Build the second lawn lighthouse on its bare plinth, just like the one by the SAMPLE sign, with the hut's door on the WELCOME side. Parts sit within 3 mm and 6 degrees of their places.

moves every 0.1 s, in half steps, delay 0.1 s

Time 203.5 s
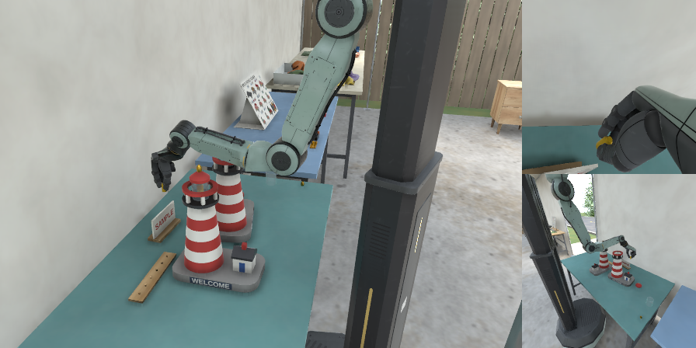C525 R415661581496600505435494576009t520540649i530567650m508569649r487550570e519611525

R571424485499476498500
R574420485499474498500
R571418485499474498500
R571418485499474498500
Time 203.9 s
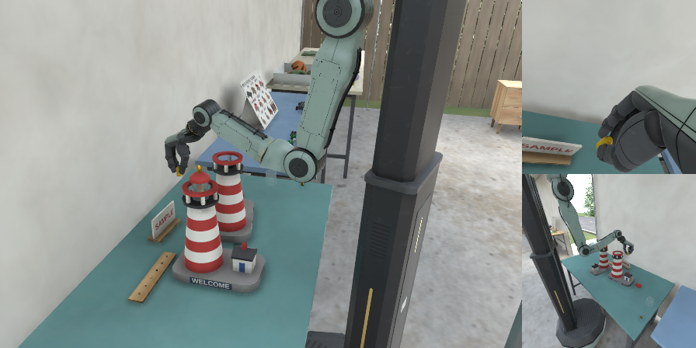C525 R430644578495600505423493563009t519540648i530567650m508569649r487550570e532615521

R571420488499474498500
R572422490499472498500
R581432487499470498500
R591448487497468497500
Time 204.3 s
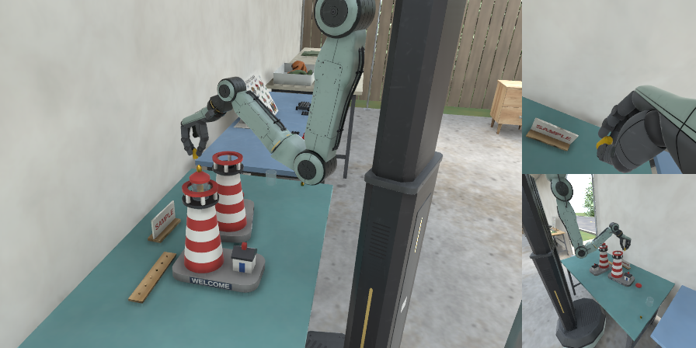C525 R446626574494600504411493546009t519540648i530567650m508569649r487550570e538615520

R599478485497466497500
R597508485499468498500
R569532489499478498500
R539542494499488498500
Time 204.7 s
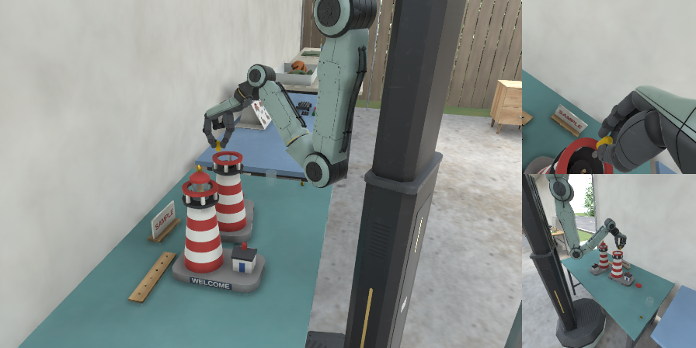C525 R466620571493600502403492523009t519540648i530567650m508569649r487550570e546616515

R517530499
R506512501499500496500
hold
R500500500500500500500
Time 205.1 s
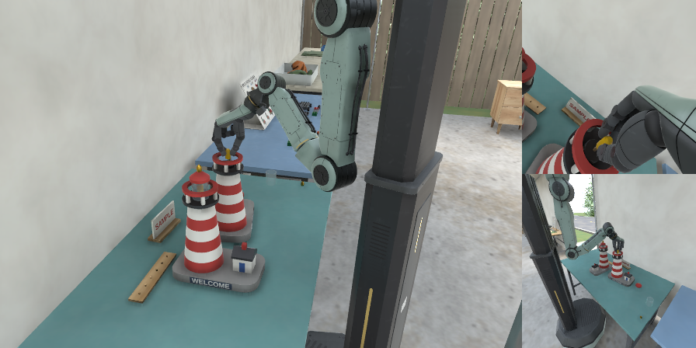C525 R472626570494600501402494517009t519540648i530567650m508569649r487550570e549616510

hold
hold
R498506501494500499500
R497512503492500499500
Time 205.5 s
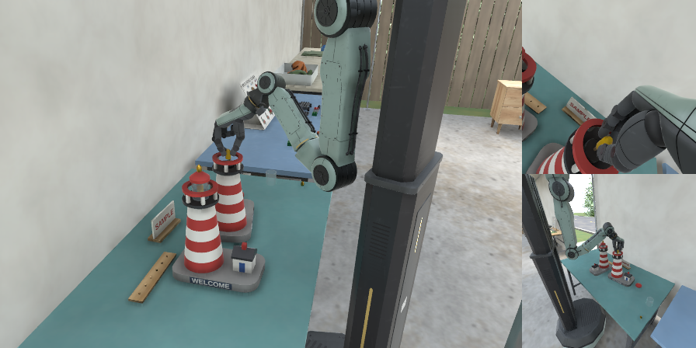C525 R472626570494600501402494517009t519540648i530567650m508569649r487550570e549616510

R498510501
R500506500
R502508499m500498500r500501499
R502512499
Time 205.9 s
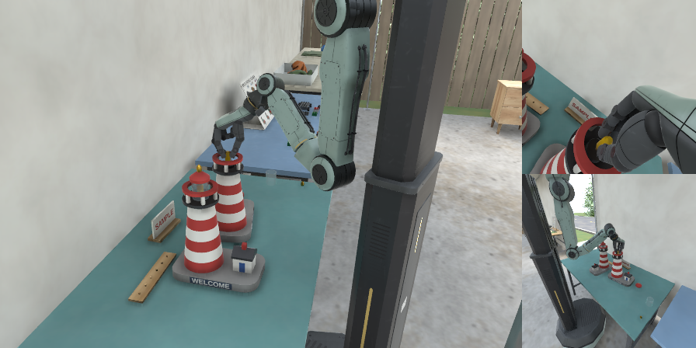C525 R471628570494600498402495517009t519540648i530567650m508569649r487550570e549616511

R500508500
R498502501
hold
hold
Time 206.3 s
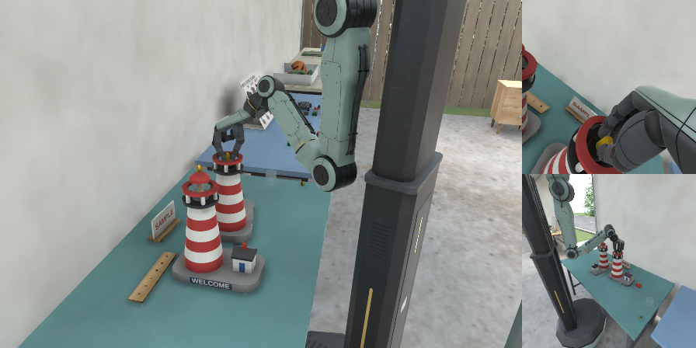C525 R472629570494600498402495518009t519540648i530567650m508569650r487551569e549616510

hold
hold
hold
hold
hold
